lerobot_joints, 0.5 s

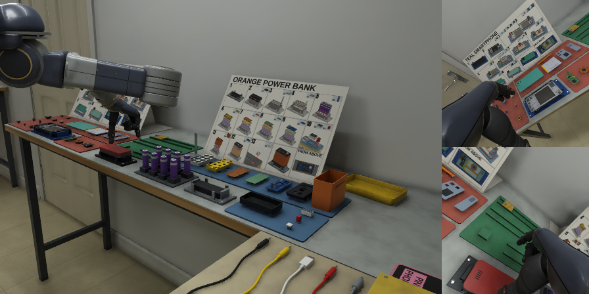R joints 39 80 -98 124 40 -87 87, 414 -94 70, 0 0 -100, 100 0 0, 61, tips 15 -5 125, 15 99 125, 6 43 74, -10 40 66, -21 39 60. L joints -76 -66 146 125 93 -112 8, 268 393 236, 0 0 -100, -100 0 0, 96, tips 15 12 123, 21 -106 124, 4 -106 125, -13 -107 122, -28 -104 102. Torso joints 525. Base. Camera -256 -1059 385, 74 61 -29, 64 -76 3
{"right_j1.pos": 38.7, "right_j2.pos": 79.7, "right_j3.pos": -97.6, "right_j4.pos": 124.2, "right_j5.pos": 40.3, "right_j6.pos": -87.4, "right_j7.pos": 87.3, "right_grip.pos": 64, "right_thumb_x.pos": 15.0, "right_thumb_y.pos": -4.6, "right_thumb_z.pos": 124.6, "right_index_x.pos": 14.9, "right_index_y.pos": 99.4, "right_index_z.pos": 124.9, "right_middle_x.pos": 6.3, "right_middle_y.pos": 43.4, "right_middle_z.pos": 74.1, "right_ring_x.pos": -9.8, "right_ring_y.pos": 40.3, "right_ring_z.pos": 65.8, "right_little_x.pos": -21.5, "right_little_y.pos": 38.9, "right_little_z.pos": 59.6, "left_j1.pos": -75.5, "left_j2.pos": -66.4, "left_j3.pos": 146.0, "left_j4.pos": 125.1, "left_j5.pos": 92.6, "left_j6.pos": -112.1, "left_j7.pos": 8.3, "left_grip.pos": 100, "left_thumb_x.pos": 15.0, "left_thumb_y.pos": 12.0, "left_thumb_z.pos": 123.1, "left_index_x.pos": 21.1, "left_index_y.pos": -105.7, "left_index_z.pos": 124.2, "left_middle_x.pos": 4.0, "left_middle_y.pos": -106.2, "left_middle_z.pos": 125.3, "left_ring_x.pos": -12.5, "left_ring_y.pos": -106.9, "left_ring_z.pos": 121.5, "left_little_x.pos": -28.2, "left_little_y.pos": -104.4, "left_little_z.pos": 102.2, "t1.pos": 525.5, "forward.pos": 0.0, "left.pos": 0.0, "turn_left.pos": 0.0}

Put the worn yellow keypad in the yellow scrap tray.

{"right_j1.pos": 38.9, "right_j2.pos": 78.8, "right_j3.pos": -96.5, "right_j4.pos": 120.5, "right_j5.pos": 40.3, "right_j6.pos": -83.8, "right_j7.pos": 85.1, "right_grip.pos": 60, "right_thumb_x.pos": 14.9, "right_thumb_y.pos": -2.3, "right_thumb_z.pos": 125.0, "right_index_x.pos": 14.9, "right_index_y.pos": 89.4, "right_index_z.pos": 123.6, "right_middle_x.pos": 6.4, "right_middle_y.pos": 43.4, "right_middle_z.pos": 74.2, "right_ring_x.pos": -9.9, "right_ring_y.pos": 41.2, "right_ring_z.pos": 66.0, "right_little_x.pos": -21.3, "right_little_y.pos": 38.9, "right_little_z.pos": 59.7, "left_j1.pos": -75.6, "left_j2.pos": -66.4, "left_j3.pos": 145.9, "left_j4.pos": 125.1, "left_j5.pos": 92.6, "left_j6.pos": -112.0, "left_j7.pos": 8.3, "left_grip.pos": 100, "left_thumb_x.pos": 15.0, "left_thumb_y.pos": 12.0, "left_thumb_z.pos": 123.1, "left_index_x.pos": 21.1, "left_index_y.pos": -105.7, "left_index_z.pos": 124.2, "left_middle_x.pos": 4.0, "left_middle_y.pos": -106.2, "left_middle_z.pos": 125.3, "left_ring_x.pos": -12.5, "left_ring_y.pos": -106.9, "left_ring_z.pos": 121.5, "left_little_x.pos": -28.2, "left_little_y.pos": -104.4, "left_little_z.pos": 102.2, "t1.pos": 525.4, "forward.pos": 0.0, "left.pos": -0.2, "turn_left.pos": 0.0}
